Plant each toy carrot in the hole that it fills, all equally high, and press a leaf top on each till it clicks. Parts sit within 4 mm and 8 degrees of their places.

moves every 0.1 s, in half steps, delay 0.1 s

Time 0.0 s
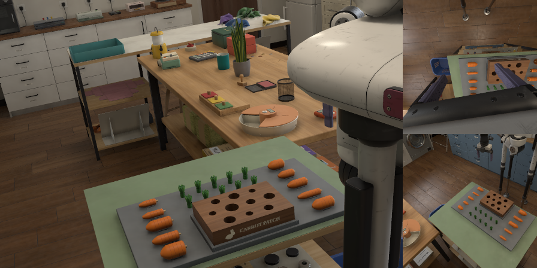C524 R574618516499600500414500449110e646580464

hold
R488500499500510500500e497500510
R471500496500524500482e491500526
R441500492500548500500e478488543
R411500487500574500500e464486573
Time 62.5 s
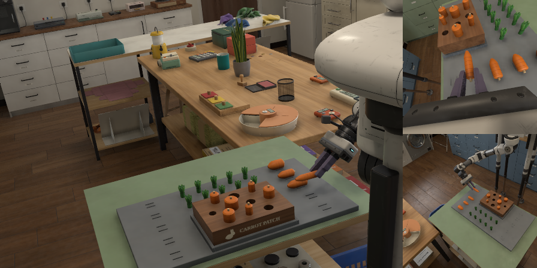C524 R560671555429565474472508596019e645654495

R425412467438560472500
R409446461429572468500
R402478458423578466500
R397496457420582467500
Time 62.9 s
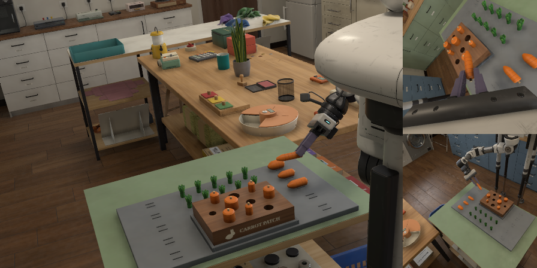C524 R544655549431568475517549585019e645640503

R397500457420584464500
R399500456422586465500e472428549
R400500457423586463500e461424553
R400502457424588465500
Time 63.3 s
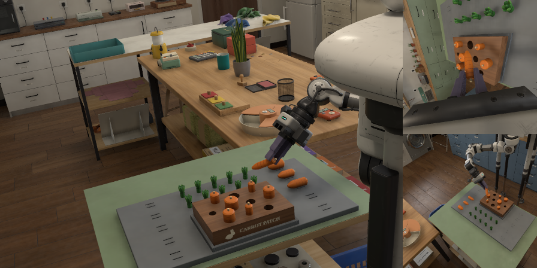C524 R523655540434571475566571525019e640625513

R399502458424588465500
R399502459426590466500
R401502460428588467500
R407508462434584469500
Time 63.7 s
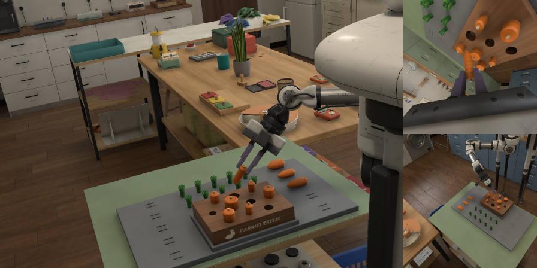C524 R503655532437574477572545448019e625605524

R416518469441576472500
R436530476454560479500
R454538481466544485500
R474532491481526491500
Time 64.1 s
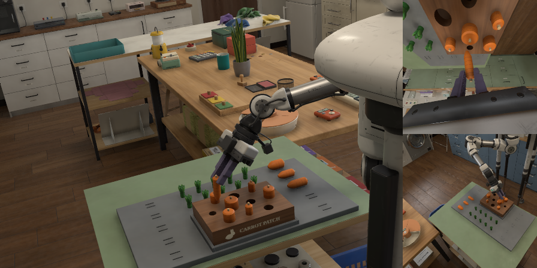C524 R487659525439576477542506410019e609592530

R488518496494512495500
R497508500498504499500
R500502500
hold
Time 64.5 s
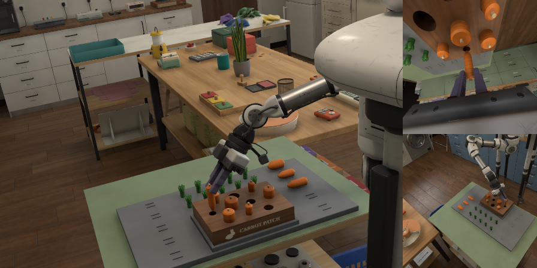C524 R484663524440577478534500406019e606591530

hold
hold
R500504500
R498512499502500501500
R498522499e496512505
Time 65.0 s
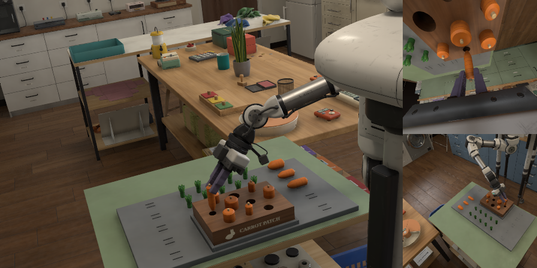C524 R484663524439576478534500406019e606591530

R500530497502500501500e496514505
R500536500502500501500e495518506
R498536499
R500534500
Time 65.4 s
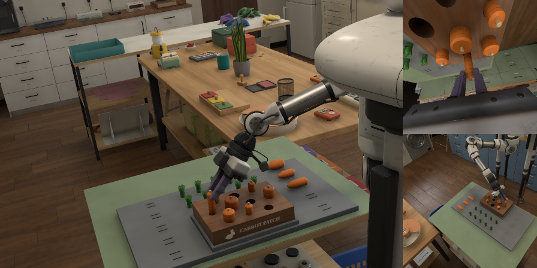C524 R484670524439576479534502406019e605595532

R500532500
R500526500
R500522500500500500511
R500514500
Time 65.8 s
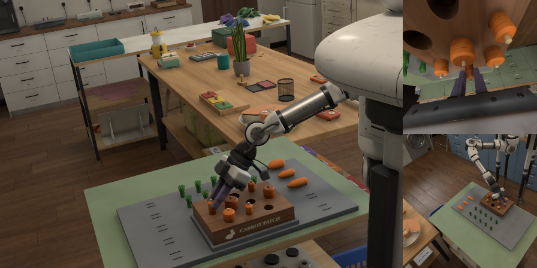C524 R484676524439576479534502406019e604597533

R500508500
hold
hold
hold
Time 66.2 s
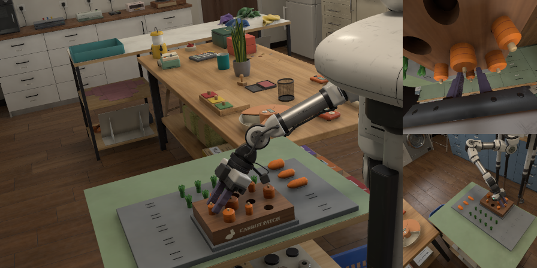C524 R484677524439576479534502406030e604597533

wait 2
R505486504503496502500
R514470508509488504500
R530450520521474508500
R545444530532458514500
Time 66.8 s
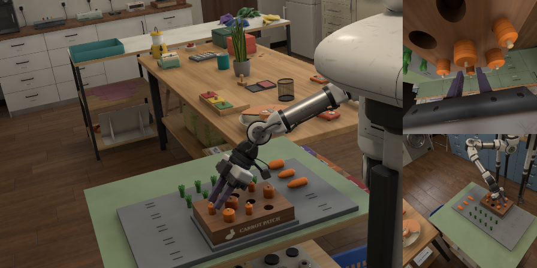C524 R487672526438576479542509410030e609598531

R563452543546440521500
R577472554557428527500
R587488561565420530500
R593496563571416532504
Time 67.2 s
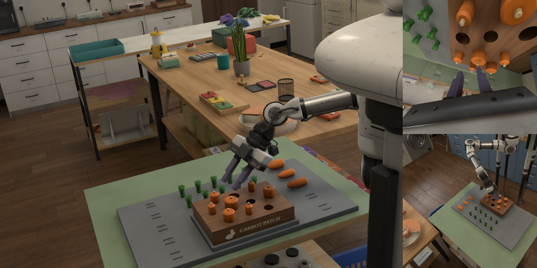C524 R502665536436573478571547448030e626612524

R593500563574414531500
R594502564575414533507
R593502566575414533500
R593502566575416533503
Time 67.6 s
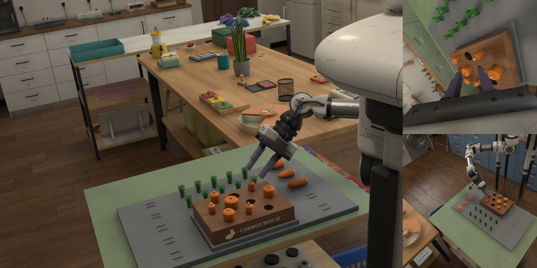C524 R521665549433570477567571523037e638629515

R593502566577418534500
R593502566577418534500
R593502566578420535500
R590506563577422534500
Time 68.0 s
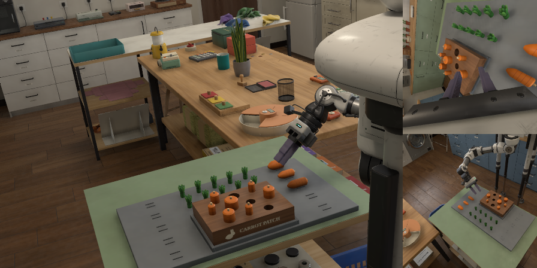C524 R541665561430567475520552583040e640641509

R584524559572428530500
R574544551564438527500
R557556541549452521500
R539556528534466515500
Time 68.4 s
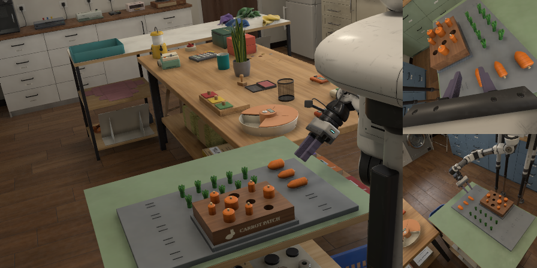C524 R556673571428564474474510596040e638649507

R518540516520482507500
R508524506510492503500
hold
hold
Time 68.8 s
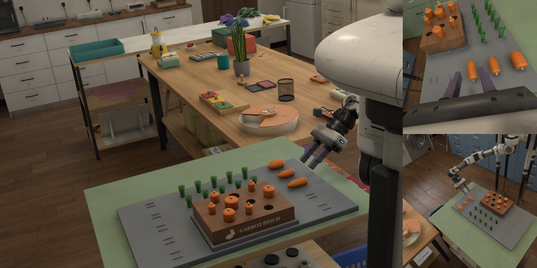C524 R559678573428564474465500594040e637652506

hold
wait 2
R494512498
R488526496
R482540494
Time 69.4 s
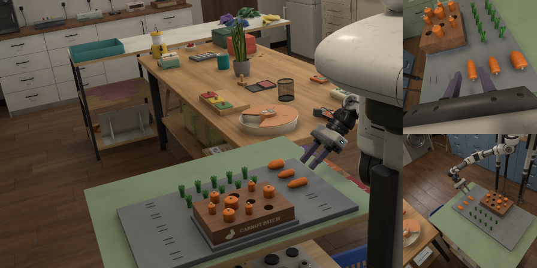C524 R558680573428564474466500594040e637653506

R480548493
R486550495
R494544498
R499532502
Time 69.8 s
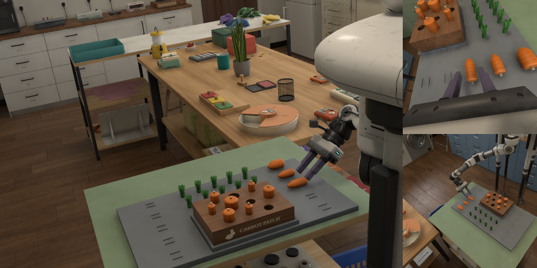C524 R555689572428564474466500594040e635657505

R500518500500500500481
R500508500
R500504500
hold
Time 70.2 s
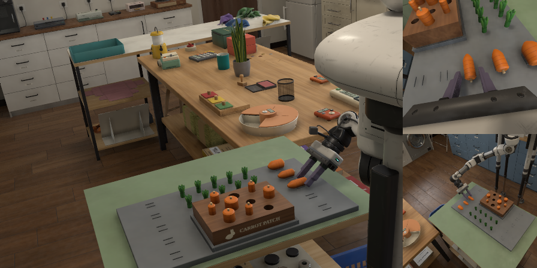C524 R555692572428564474466500594040e634658505

R500502500
hold
R500500500500500500493
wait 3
R500486500
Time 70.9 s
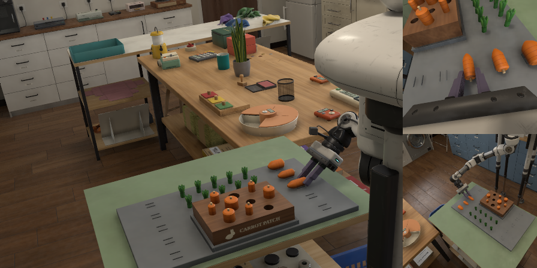C524 R555693572428564474466500594025e634658505

R500468500
R498434499498502499500
R498406496494504498500
R494388488485514494500
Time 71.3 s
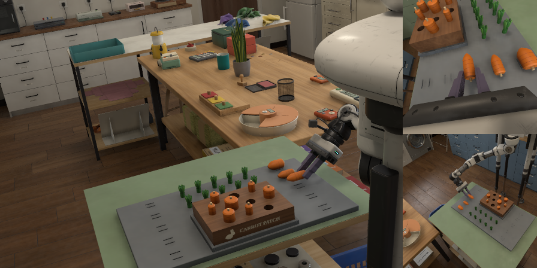C524 R555681572428565474467502594025e636654506

R485384479474524488500
R476398465457540481500
R470418456442554475500
R466452445431568469500
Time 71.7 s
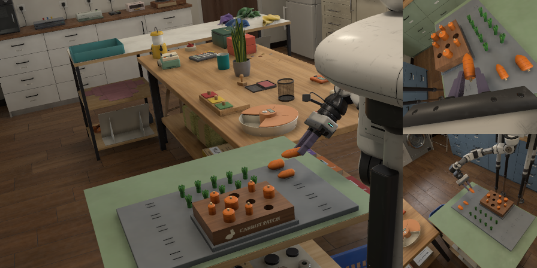C524 R551660566430566474493530595025e641642508

R462478440426574469500
R459496438423578466500
R460500439423580466500
R460500439424582465500
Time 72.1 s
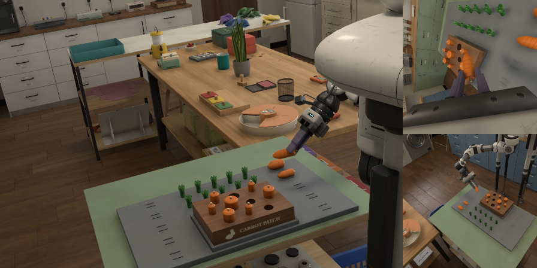C524 R542658554432569475547567557025e646632506

R462500437424582465500
R460500439426582466500
R460500439428584467500
R460498439428586467500
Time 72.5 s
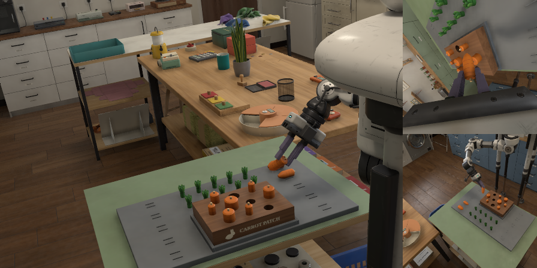C524 R534658542435573476576563484025e648616505

R462498440428586467500
R464500441432582468500
R466502445437578471500
R471510454448568477500
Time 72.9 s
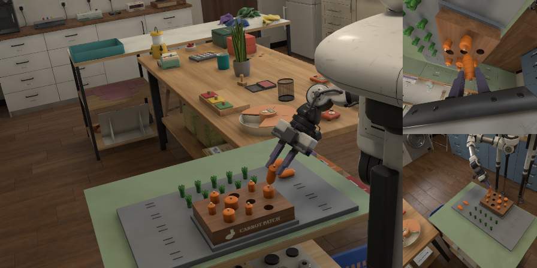C524 R526658530438575477558524422025e644596506

R477518463460554481500
R485530477472534487500
R492536487483518493500
R498530496
